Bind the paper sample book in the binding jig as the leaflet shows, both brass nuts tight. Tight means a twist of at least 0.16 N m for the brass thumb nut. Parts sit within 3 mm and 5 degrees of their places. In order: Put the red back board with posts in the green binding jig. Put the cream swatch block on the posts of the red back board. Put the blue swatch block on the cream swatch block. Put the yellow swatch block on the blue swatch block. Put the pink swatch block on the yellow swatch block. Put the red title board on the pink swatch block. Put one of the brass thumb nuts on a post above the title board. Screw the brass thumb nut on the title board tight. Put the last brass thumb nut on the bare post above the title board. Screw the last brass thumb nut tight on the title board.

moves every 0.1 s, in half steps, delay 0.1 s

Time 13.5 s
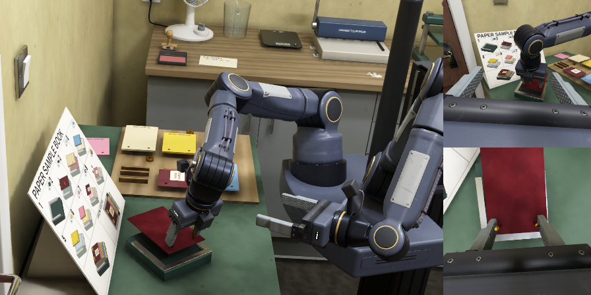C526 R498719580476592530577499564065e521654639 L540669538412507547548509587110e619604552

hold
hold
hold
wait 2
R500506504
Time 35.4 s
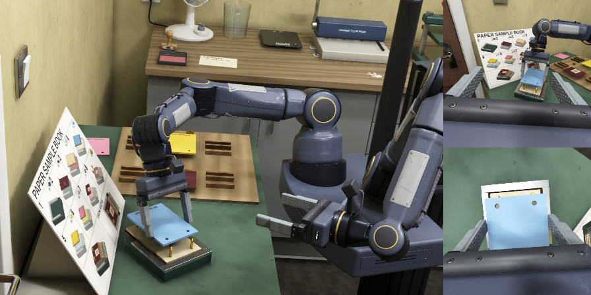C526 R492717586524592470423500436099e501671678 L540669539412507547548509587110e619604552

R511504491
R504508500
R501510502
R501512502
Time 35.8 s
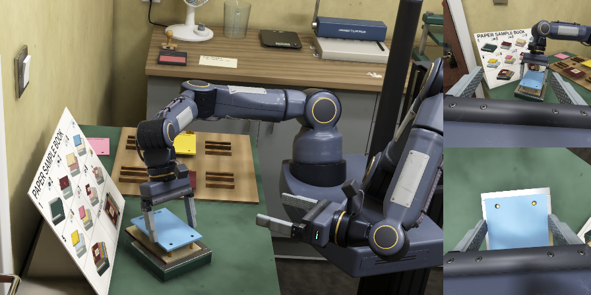C526 R494719583524592470423500436099e501673676 L540669539412507547548509587110e619604553

R502516503
R502520503
R501522502
R501522502
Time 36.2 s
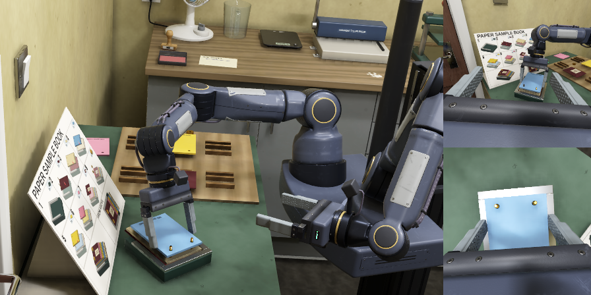C526 R494723583525592470423500436099e501674676 L540669539412507547548509587110e619604553

R500514504
hold
hold
R501498502
R501498502500500500514
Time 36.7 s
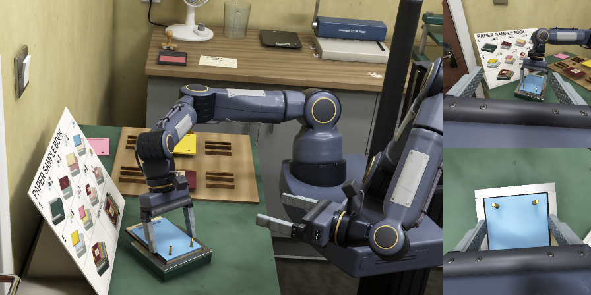C526 R494726584524592470423500436099e501676676 L540669539412507547548509587110e619604553

hold
hold
hold
R501496502
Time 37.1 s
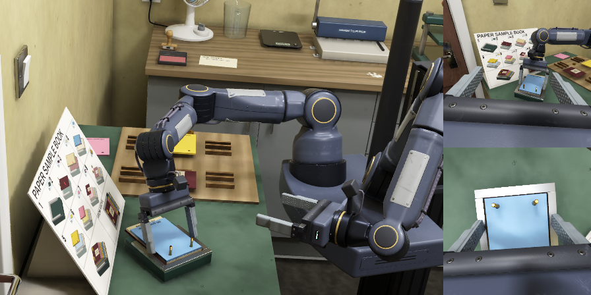C526 R494726584524592470423500436110e501676676 L540669539412507547548509587110e619604553

R501484502
R502468503500502500500e501490502
R500446512503508501500e500474504
R501434523506516498500e500460512
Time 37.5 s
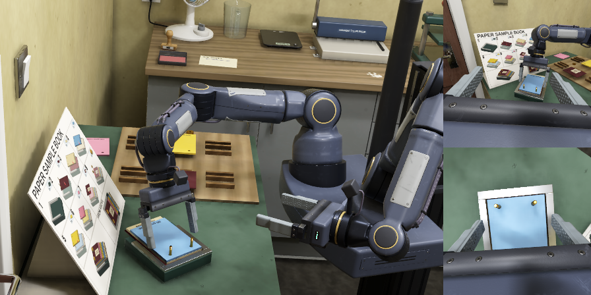C526 R494721584524592470422500437110e501674676 L540670539412507547548509587110e619604553

R500450545513532494500e499462532
R498480568521548492500e498474549
R496496580525556491500
R498502579525558491500
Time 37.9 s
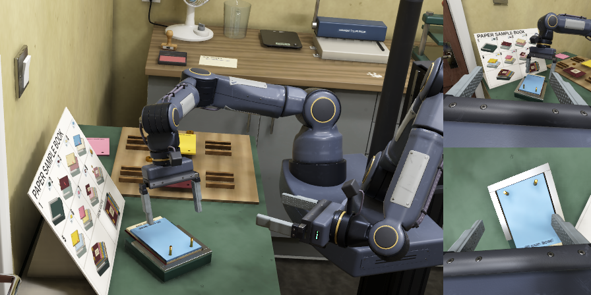C526 R493713595520595475408510462110e501667683 L540669539412507547548509587110e619604552

R500504575522556491500
R499504577521556492500e505478549
R497502578522556493500e508480550
R499502577523556495500e511476547
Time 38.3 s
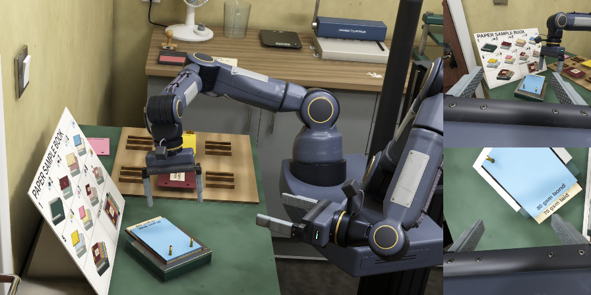C526 R493714611517597483402518507110e502661696 L540669539412507547548509587110e619604552

R500504578523558495500e513472546
R500504578521558496500e515470547
R500504578521558499500e519468545
R500502578522560501500e521470544
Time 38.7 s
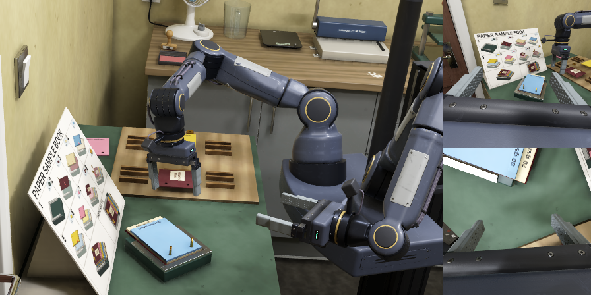C526 R493715628515599492415516551110e505655706 L540669539412507547548509587110e619604552

R499502577520558502500
R499502577518558503500
R499502577519558504500
R499502577519558504500e527470535
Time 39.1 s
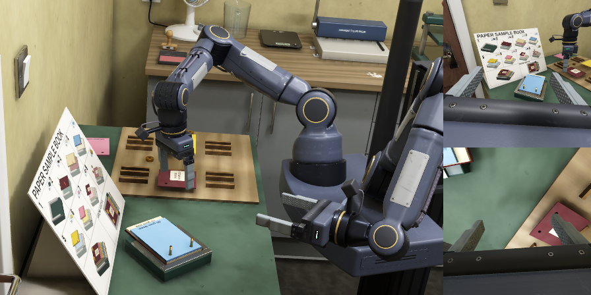C526 R492716647511599503451503587110e512645718 L540669539412507547548509587110e619604552

R498504579519560507500e529474538
R499504577517558508500
R499502574515558509500
R499502577516560511500
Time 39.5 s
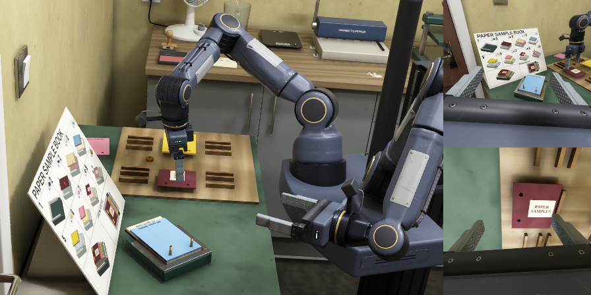C526 R492717664508599511495489599110e519638725 L540669539412507547548509587110e619604552

R499502577517558513500e531472523
R499502577516558514500e533474522
R499502577514558515500e534472521
R499502577515558516500e534472516
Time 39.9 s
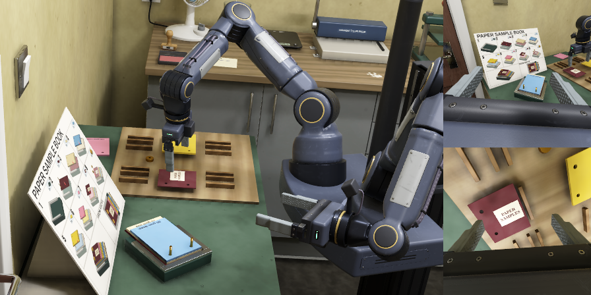C526 R491718680505598520539480590110e527632730 L540669539412507547548509587110e619604552

R499502577515558519500e535472514
R499502577513556520500e535474514
R499500577513556520500e534476512
R500502575513556520500e529478508
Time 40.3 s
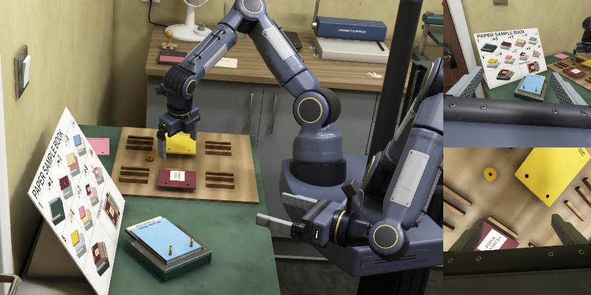C526 R491718695502596527572480566110e533627733 L540669539412507547548510587110e619604552

R499502577512556523500e528480506
R499502577512556523500e526482507
R499506574512554523500e520488506
R499510569512552523500e513494506
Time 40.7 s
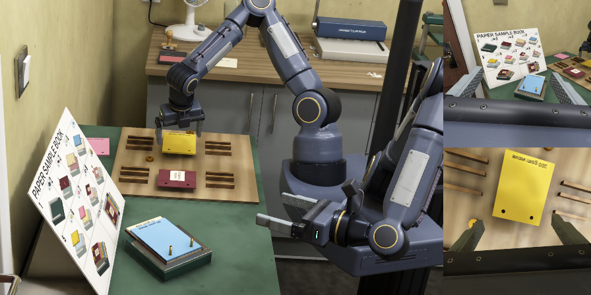C526 R490719712500593536595490528110e539623734 L540669539412507547548510587110e619604552

R500520552508538516500
R502528529504520510500
R503520512503508505500
R502504503501502502500
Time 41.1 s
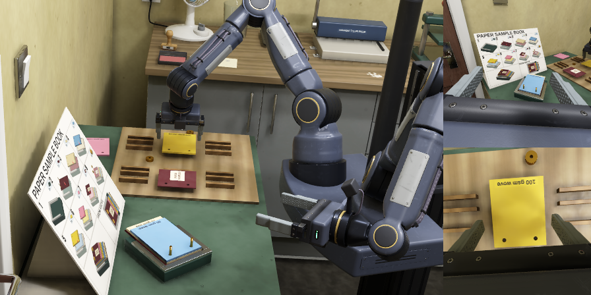C526 R490724721499591541600499503110e540623736 L540669539412507547548509587110e619604552

hold
hold
R502512503
R503526505
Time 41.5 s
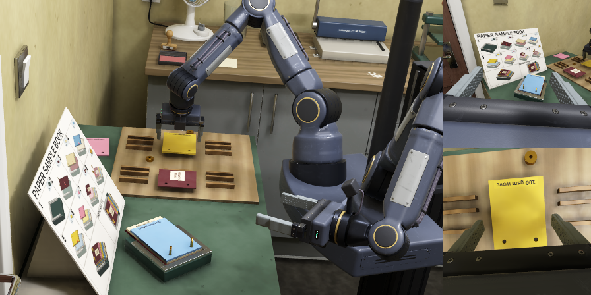C526 R490724721499591541600500503110e540623736 L540669539412507547548510587110e619604552

R505526504
R504518502501502502500
R503510501
R502502499500500500500
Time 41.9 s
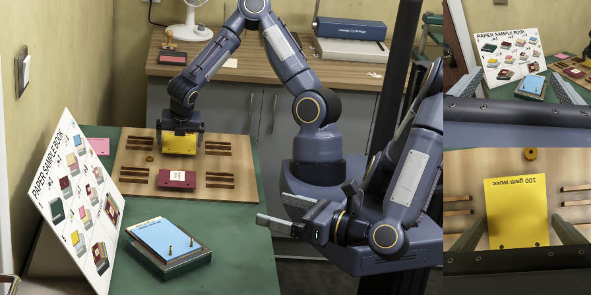C526 R491730722499591542600500502110e537626736 L540669539412507547548509587110e619604552

hold
R502498499500500500478
hold
hold
hold
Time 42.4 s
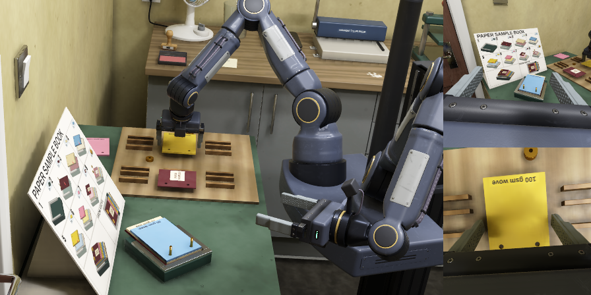C526 R491730722499591542600500502101e537626736 L540669539412507547548509587110e619604552

hold
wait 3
R501476502
R502452499
R501428483500496500500e530466488
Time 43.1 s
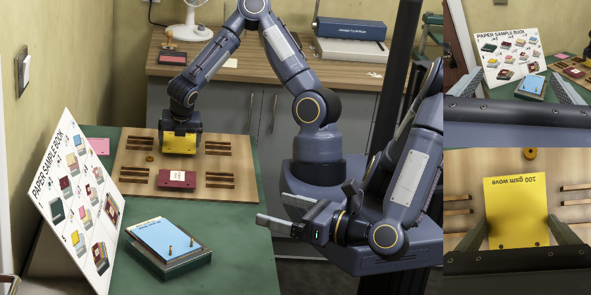C526 R491728722499591542600500502099e538625736 L540669539412507547548509587110e619604552

R503422463500494500500e525468484
R503446434500492500500
R502476409500488500500
R501494397502484499500
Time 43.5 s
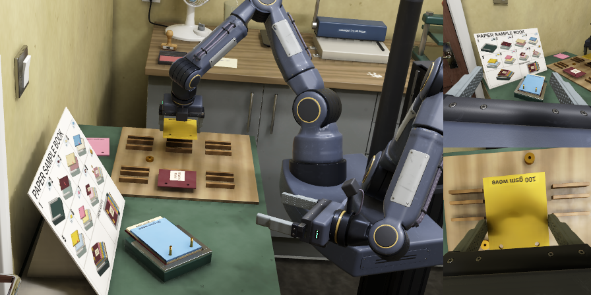C526 R491713711497591541600500508099e540619730 L540669539412507547548510587110e619604552

R503498399500484500500e448522467
R501498397500486500500e447524465
R501498397500486500500e445524454
R503500396500484500500e448524448
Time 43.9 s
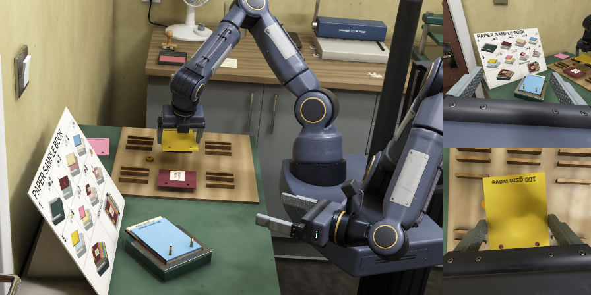C526 R491713691493591541598500518099e531622725 L540669539412507547548510587110e619604552

R503500396498484501500e451524441
R501500397497486499500e455524436
R503498399499486498500e458524430
R503500399500484500500e463526426
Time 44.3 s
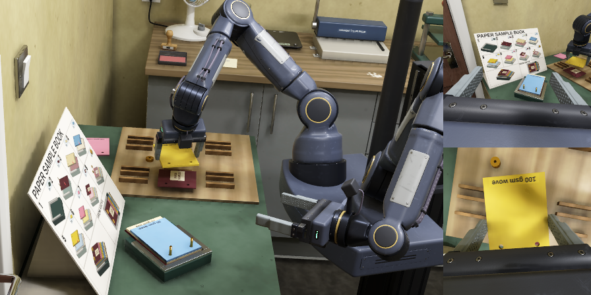C526 R490713667488591540596500529099e520627712 L540669539412507547548509587110e619604552

R501500397498484501500e467526421
R502500395498484501500e472526418
R501498397500484500500e480526416
R501498400500486500500e487526416
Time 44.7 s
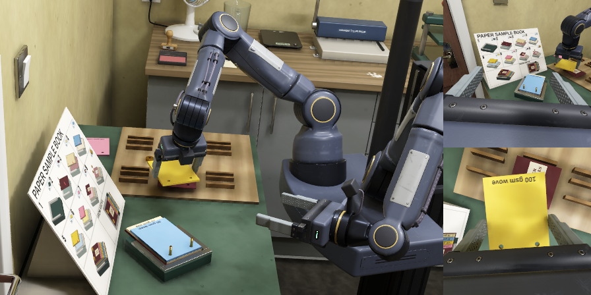C526 R490713644484591538592499540099e513633694 L540669539412507547548509587110e619604552

R503498399498486501500e492526415
R503498396498484501500e497528412
R503500399498484501500e504528412
R501500397498484501500e512528410
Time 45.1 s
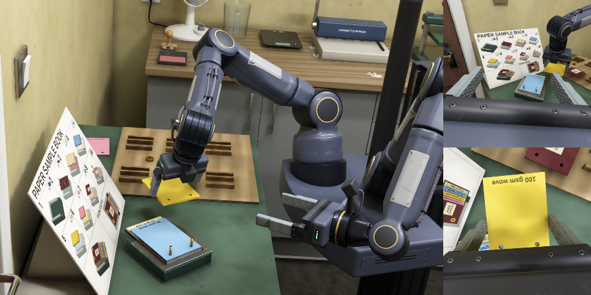C526 R490713621480591536587499550099e511639675 L540669539412507547548509587110e619604552

R503498399500484500500e516530409
R503500399500484500500e522534408
R501504405499486503500e528534414
R501514431499490503500
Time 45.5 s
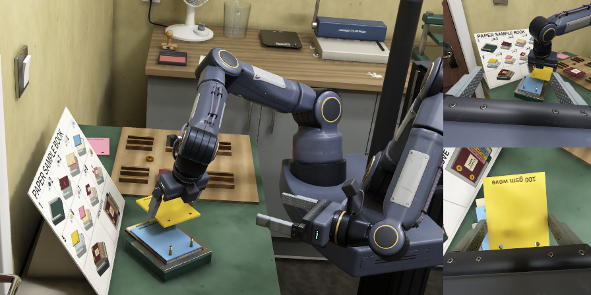C526 R490713599477591534580498560099e514646655 L540669539412507547548509587110e619604552

R500520460498494501500
R499514484
R499502498498498501500
hold
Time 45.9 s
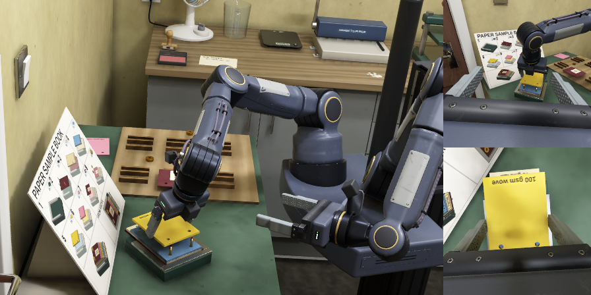C526 R490717588474591532577499564099e518651645 L540669539412507547548509587110e619604552

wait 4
R502498503
hold
hold
R508500495
R516502488
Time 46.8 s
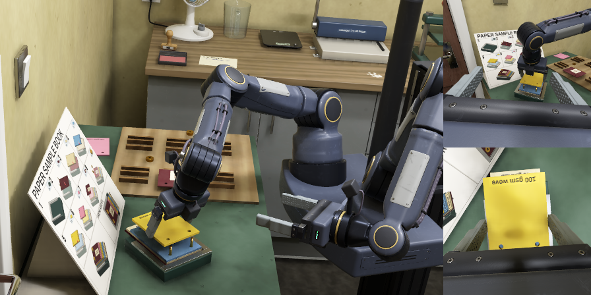C526 R490717588474591532577500564099e518650645 L540669539412507547548509587110e619604552

R514508491
R506512498
R499514503
R499516503
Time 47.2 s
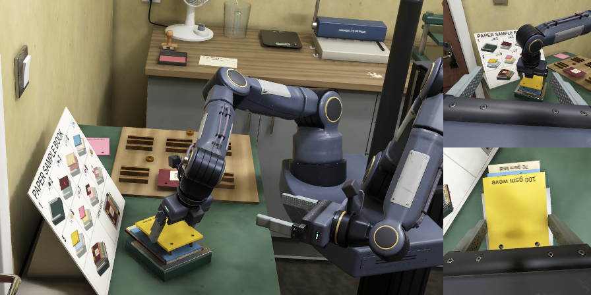C526 R492719586474591532577500564099e519652643 L540669539412507547548509587110e619604552

R502520503
R502522503
R501514502
R501504502
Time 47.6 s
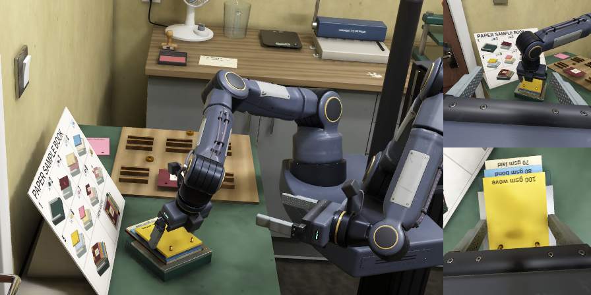C526 R492723586474591532577500564099e518653643 L540669539412507547548509587110e619604552

hold
hold
R501498502500502500514
hold
hold
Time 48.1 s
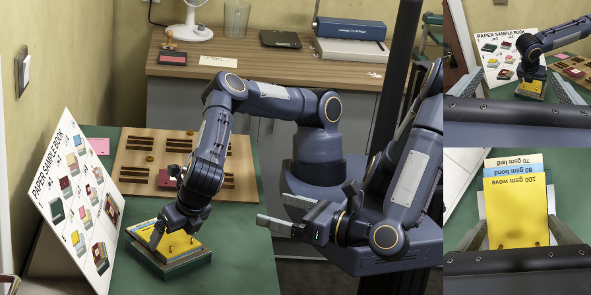C526 R492724586474591532577500564099e518654643 L540669539412507547548509587110e619604552

R502498503
hold
hold
R502492503
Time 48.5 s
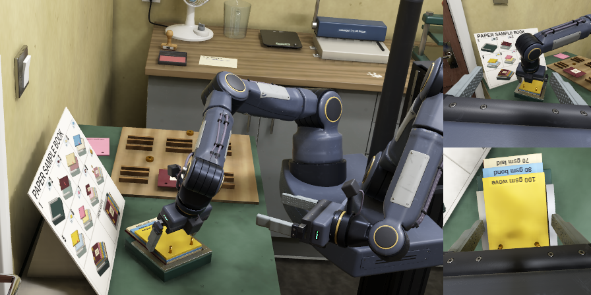C526 R492724586474591532577500564110e518654643 L540669539412507547548509587110e619604552

R506478501
R519460507
R541446517e499466522
R534452542500504500500e489464542
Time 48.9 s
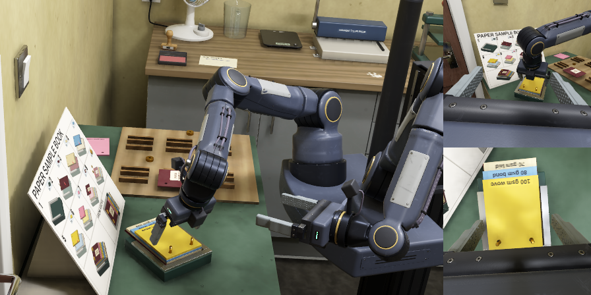C526 R495718586474591532577500564110e519651643 L540669539412507547548509587110e619604552

R500470578500510500500e475466565
R469490600500512500500e469474581
R453500605503512501500e469484586
R450504605503514501500
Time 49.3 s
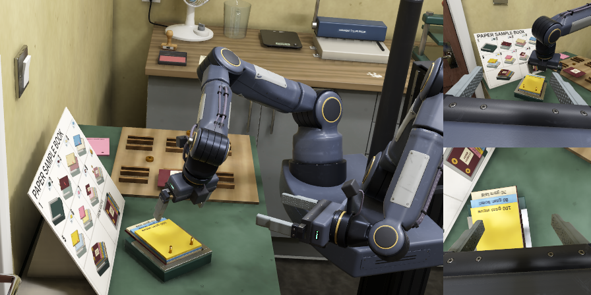C526 R494713603475591534581500559110e514643657 L540669539412507547548509587110e619604552

R453504601502514499500
R451506602502512499500e485490578
R449506603501512502500e488494578
R451504602501512502500e493494575
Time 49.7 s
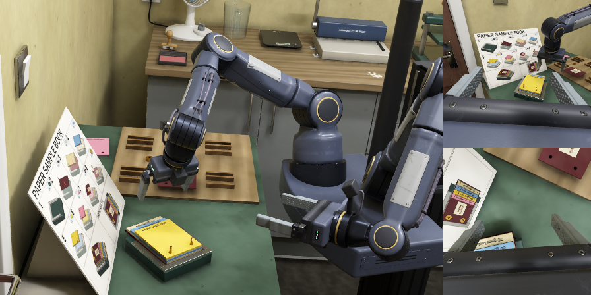C526 R481715628479590537587500550110e510640679 L540669539412507547548509587110e619604552

R452504604503512501500e498492572
R453506601502512499500e499496567
R450506600500512500500e503498564
R451504602501512502500e505498561
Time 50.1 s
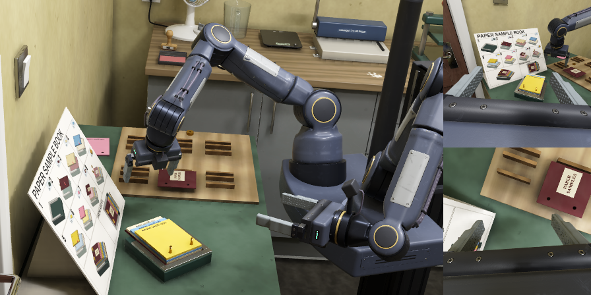C526 R472716647482590540591499542110e510639691 L540669539412507547548509587110e619604552

R451504602501512502500e506500558
R451504599501512502500e506504551
R451506602503512501500e507506548
R451504599503512501500e505508542
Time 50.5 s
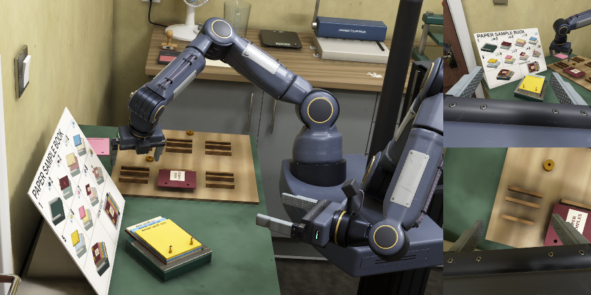C526 R461717670486589542594499534110e511639705 L540669539412507547548509587110e619604552

R450504600501512502500e506510539
R451506602501512502500e504514536
R453504601501512502500e501516532
R450506600501512502500e497522525
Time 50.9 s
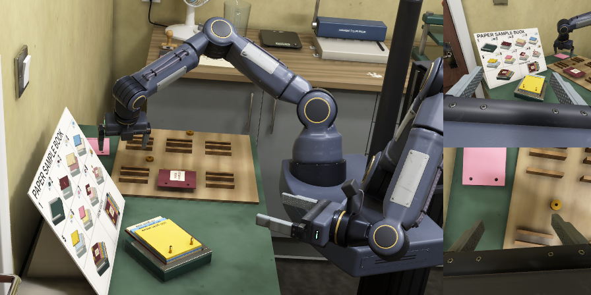C526 R450719692489589544597499525110e512641713 L540669539412507547548509587110e619604552

R449508599501512502500e493528519
R443518590503510501500e485542507
R434530572501508502500
R435538551501506502500
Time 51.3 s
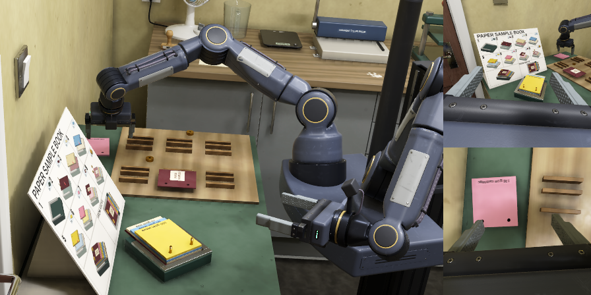C526 R438722712493589546599499517110e511647718 L540669539412507547548510587110e619604552

R446536520
R468526501
R488510496
hold
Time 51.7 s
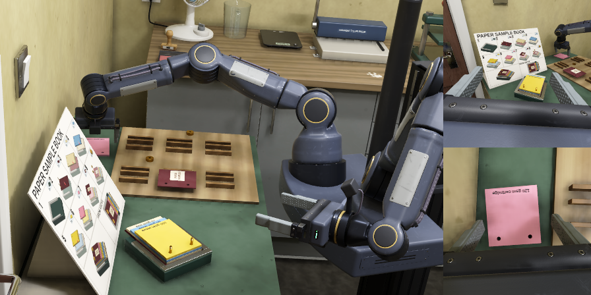C526 R428729717494588546599499515110e505659712 L540669539412507547548509587110e619604552

hold
R502500499500500500500
hold
R502498499
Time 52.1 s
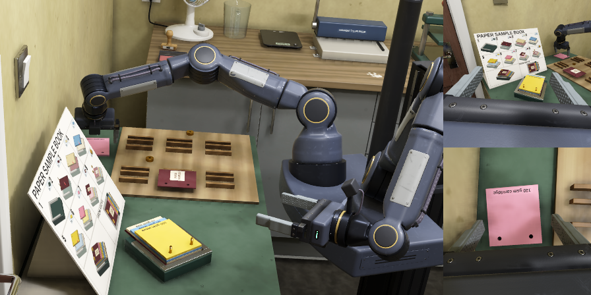C526 R428729717493588546599500515110e505660711 L540669539412507547548509587110e619604552

R499506498
R493520500
R491528501500502500500
R497524502
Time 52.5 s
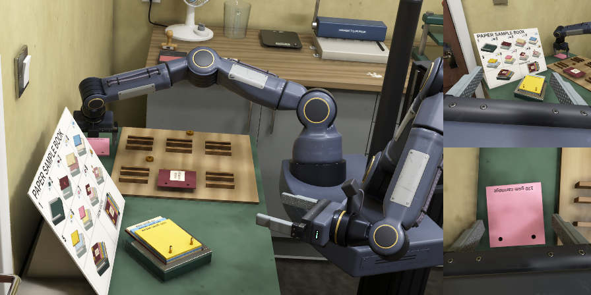C526 R426732716494588546599499515110e504662710 L540669539412507547548509587110e619604552

R501516502
hold
hold
R502498499501500502478
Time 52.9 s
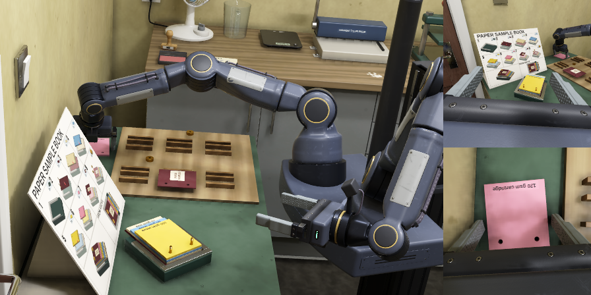C526 R426735717494588546599499514110e503665709 L540669539412507547548509587110e619604552

hold
hold
hold
hold
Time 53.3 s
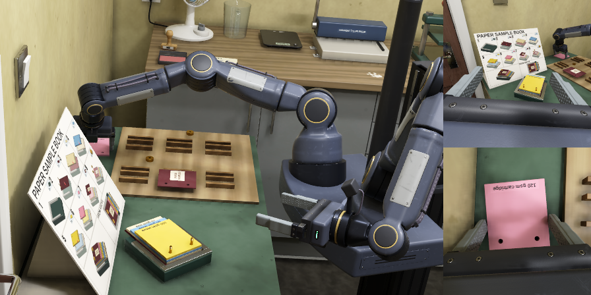C526 R426735716493588547599500514099e503664709 L540669539412507547548509587110e619604552

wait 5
R504500500
hold
hold
hold
R506474501
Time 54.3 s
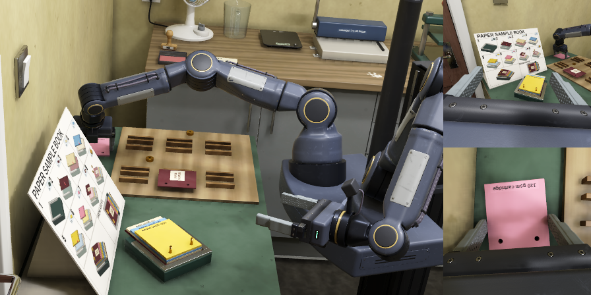C526 R426735716493588547599500514098e503664709 L540669539412507547548509587110e619604552

R510448501
R517418497e514454515
R523406488500498500500
R535422461500494500500
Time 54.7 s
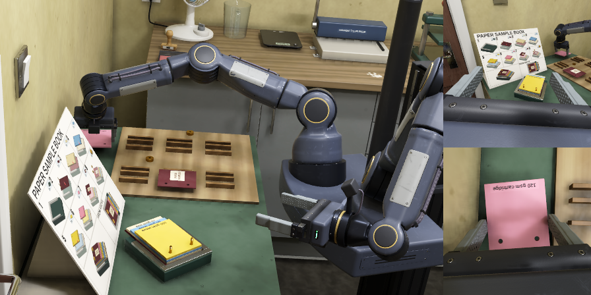C526 R428725716493588547599500514098e506657711 L540669539412507547548509587110e619604552

R544448432499492498500
R550474414499490498500
R552490406500490500500e507474489
R553498405500488500500
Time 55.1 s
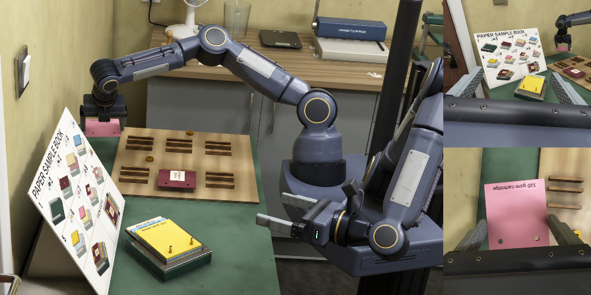C526 R437713703491588546598500520098e510645712 L540669539412507547548509587110e619604552

R552500406499488498500
R552498403499488498500
R552498403500488500500e496492464
R551498404500488500500e494496461
